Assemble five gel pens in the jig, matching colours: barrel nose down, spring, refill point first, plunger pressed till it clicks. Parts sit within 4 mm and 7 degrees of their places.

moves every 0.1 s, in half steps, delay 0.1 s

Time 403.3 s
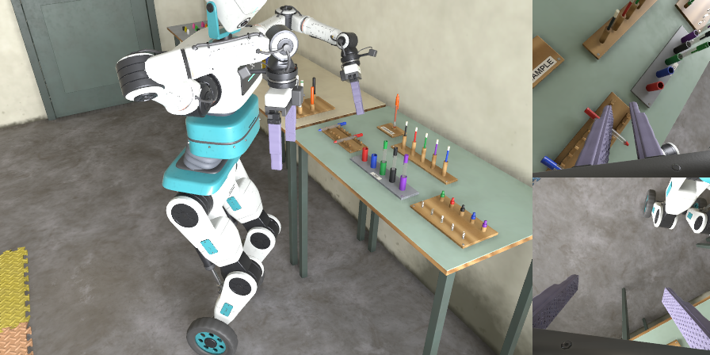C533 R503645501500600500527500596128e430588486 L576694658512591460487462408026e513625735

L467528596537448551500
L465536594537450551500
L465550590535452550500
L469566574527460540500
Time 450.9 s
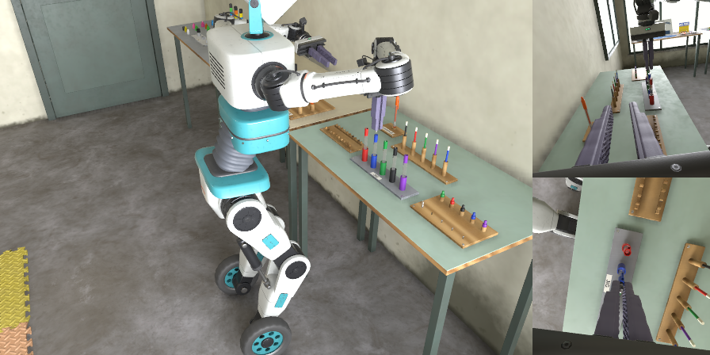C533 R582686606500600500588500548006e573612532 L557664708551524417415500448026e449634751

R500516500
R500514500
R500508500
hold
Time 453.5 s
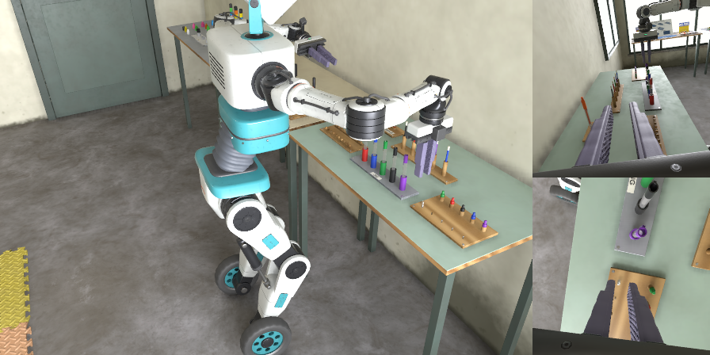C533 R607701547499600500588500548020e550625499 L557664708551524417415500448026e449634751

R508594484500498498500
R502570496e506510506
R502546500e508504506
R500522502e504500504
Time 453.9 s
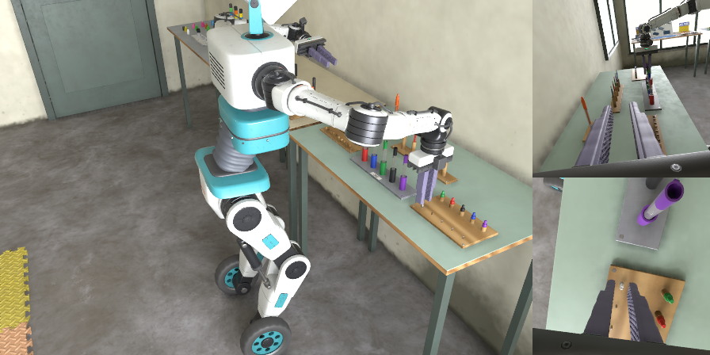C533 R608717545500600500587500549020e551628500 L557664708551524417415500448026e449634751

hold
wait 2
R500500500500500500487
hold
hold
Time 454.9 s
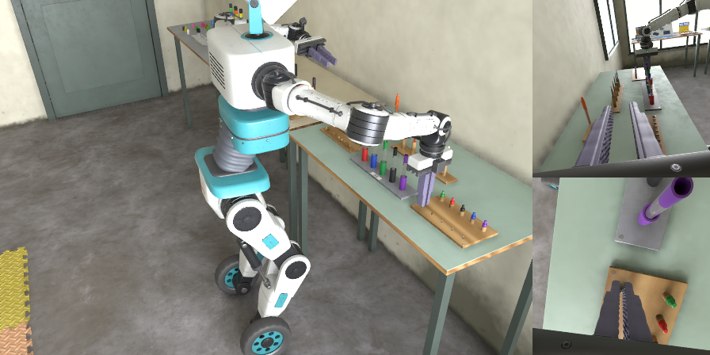C533 R607718545500600500587500549006e551627500 L557664708551524417415500448026e449634751

R496420512
R490398524
R481396544500500500507
R473404562
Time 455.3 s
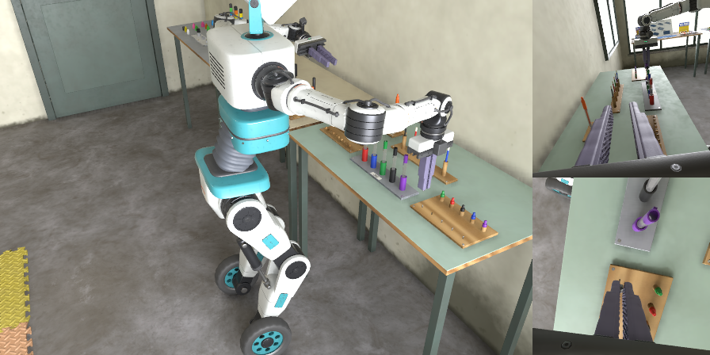C533 R605696551501600501587499549005e550624499 L557664708551524417415500448026e449634751

R467420578e526466526
R459436593
R455454603500500502500
R455468607
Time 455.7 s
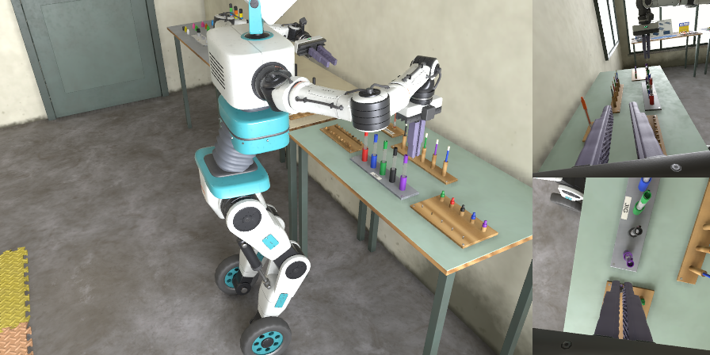C533 R598682567501600500587499549006e557617507 L557664708551524417415500448026e449634751

R453478609
R452486611e545466567
R452492613e545468577
R454496613e543472585
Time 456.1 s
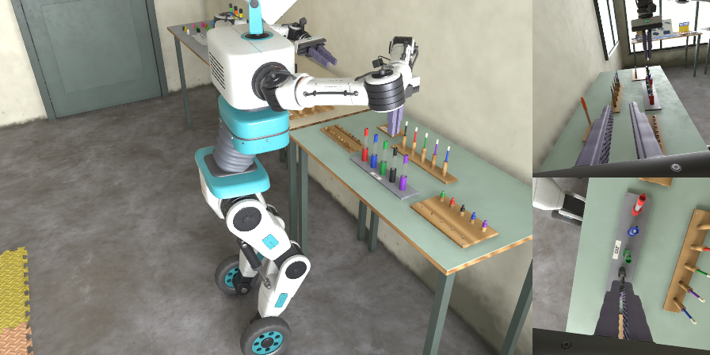C533 R588678591500600499587500549006e567610522 L557664708551524417415500448026e449634751

R455500607e537478587
R459502597e529482584
R469502572
R481500548
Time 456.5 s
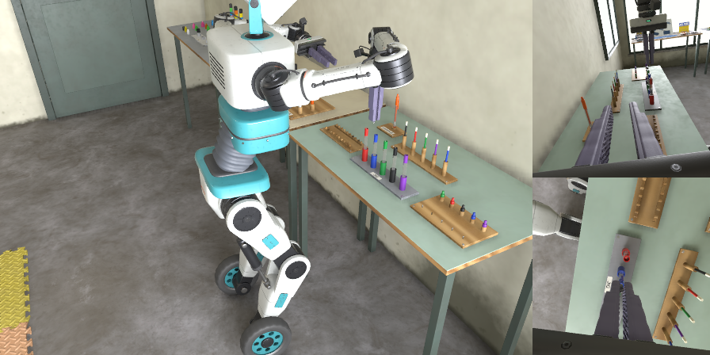C533 R577678615500600499587500549006e574606540 L557664708551524417415500448026e449634751

R490504522
R498506506
hold
hold
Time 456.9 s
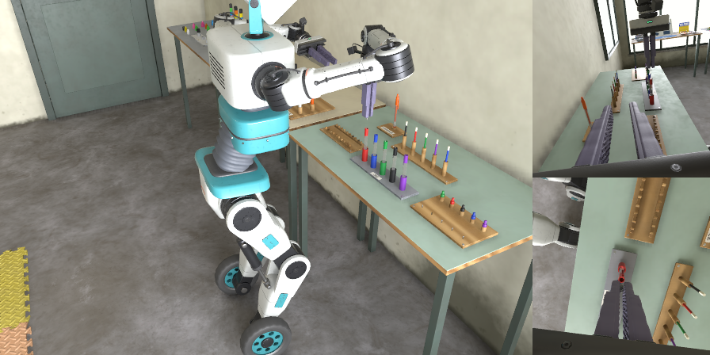C533 R576679618500600500587500549006e575606543 L557664708551524417415500448026e449634751

hold
R500516500
R500530500
R500534500
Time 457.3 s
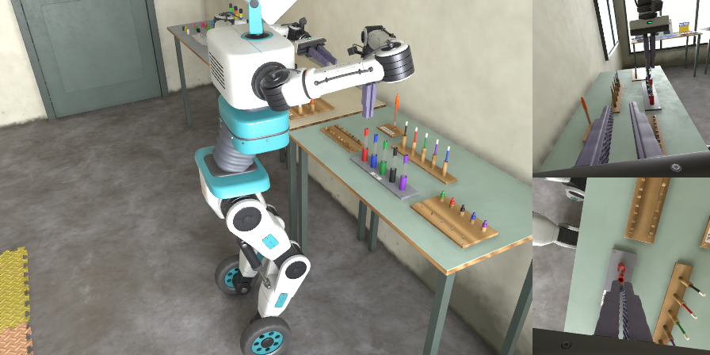C533 R576681618500600500587500549006e575608543 L557664708551524417415500448026e449634751

R500530500
R498524500
R500518500
R500516500
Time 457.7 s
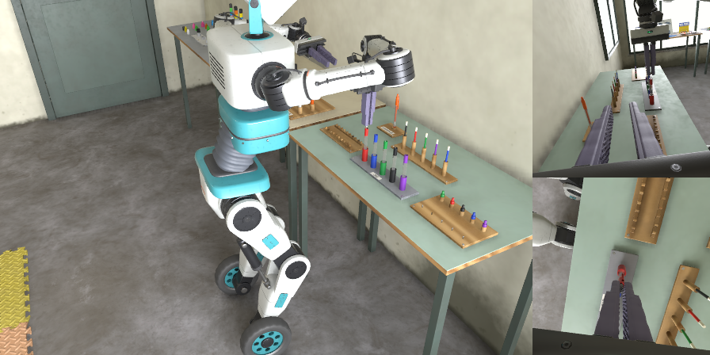C533 R576687618500600500587500549006e576610543 L557664708551524417415500448026e449634751

R500514500
R500508500
hold
hold
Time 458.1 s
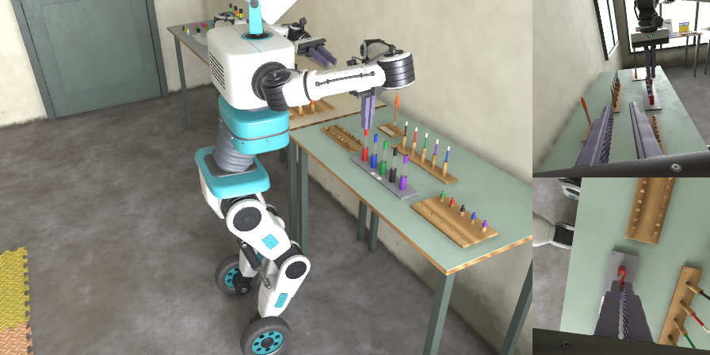C533 R576689618500600500587500549006e576611543 L557664708551524417415500448026e449634751

R500500500500500500514
hold
hold
hold
R502496500
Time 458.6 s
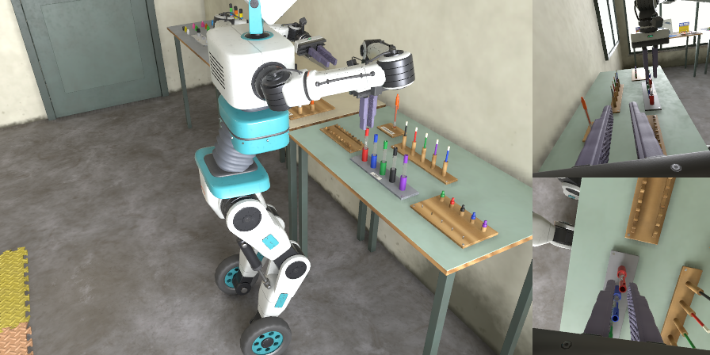C533 R576689618500600500587500549020e576611543 L557664708551524417415500448026e449634751

R512480502
R528466504
R562470509e500488512
R596482513e504496524
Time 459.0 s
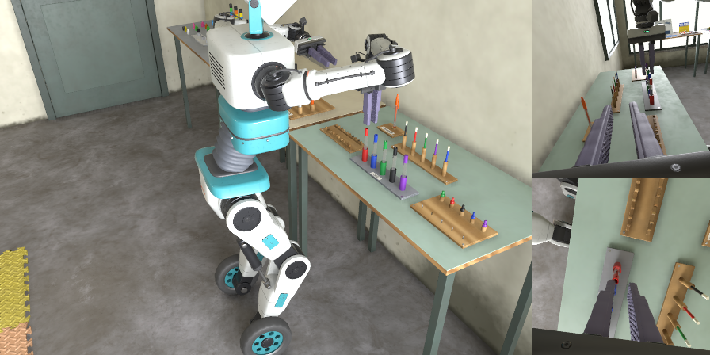C533 R583684619500600500587500549020e576609544 L556664708551524417415500448026e449634751

R616494514e508506536
R618502514
R618508516
R610518514
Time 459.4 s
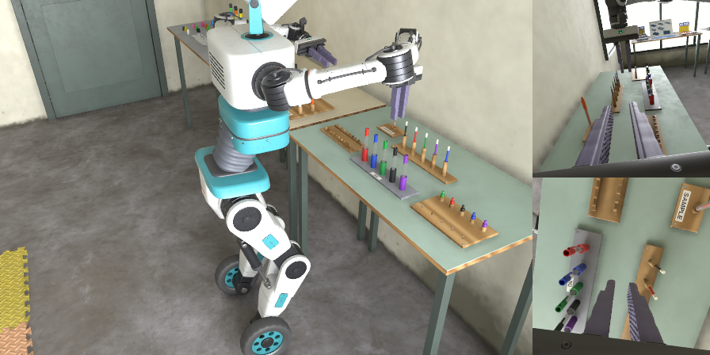C533 R609684622499600500587501549020e578612554 L557664707551524417415500448026e449634751

R580540511
R548560507
R522556502
R506540500
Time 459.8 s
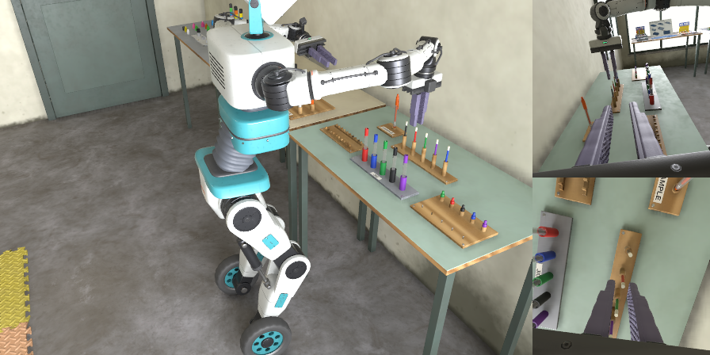C533 R621695624499600500587501549020e580620561 L557664708551524417415500448026e449634751

R500520500
hold
hold
R500500500500502500486
Re500492504
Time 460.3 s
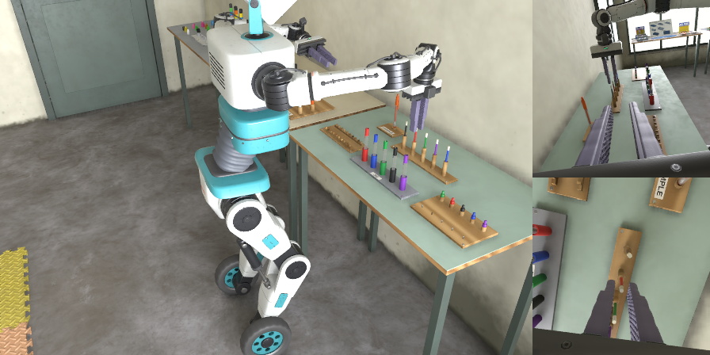C533 R621696624500600500587500549020e580621561 L557664708551524417415500448026e449634751

R500500502500500500500
hold
hold
hold
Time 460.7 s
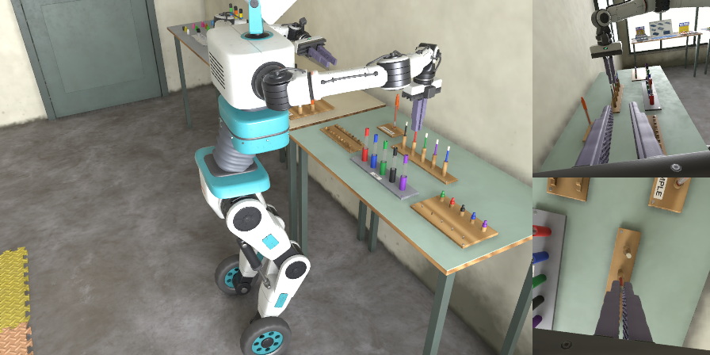C533 R621697624500600500588500548005e580620562 L557664708551524417415500448026e449634751

R500496500
R500478500
R500454500
R500424498
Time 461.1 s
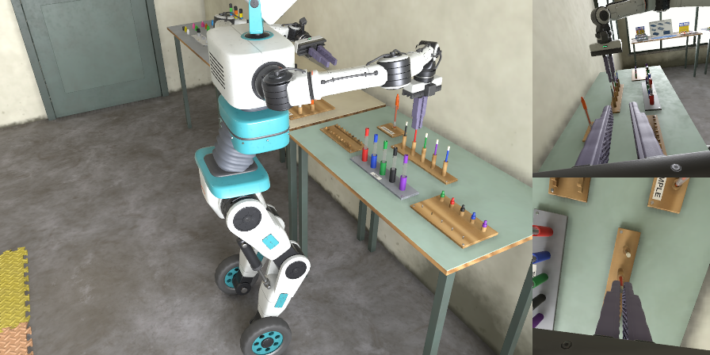C533 R621690624500600500588500548005e580618561 L557664708551524417415500448026e449634751

R496402498
R482394498e488446496
R460404495
R430426489
